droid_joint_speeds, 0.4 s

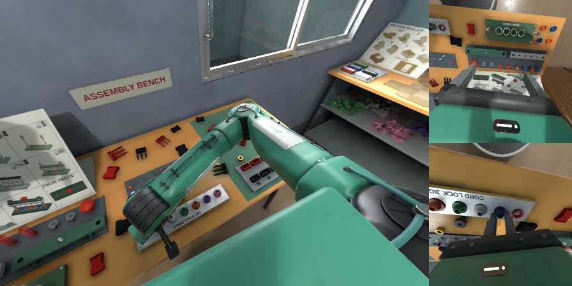R joints 74 10 -97 127 57 -92 92, 343 63 30, 23 11 -97, -44 90 0, 18. L joints 101 82 -74 127 -71 111 -132, 386 401 286, -1 0 -100, 0 100 0, 110. Torso joints 560. Base. Camera 126 -31 570, 61 -29 -74, -42 -91 0

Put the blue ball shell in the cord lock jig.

[0.02, -0.01, 0.03, 0.01, 0.04, -0.02, 0.00, 0.70, 0.00, 0.00, 0.00, 0.00, 0.00, 0.00, 0.00, 0.00, 0.000, 0.000, 0.000, 0.000]
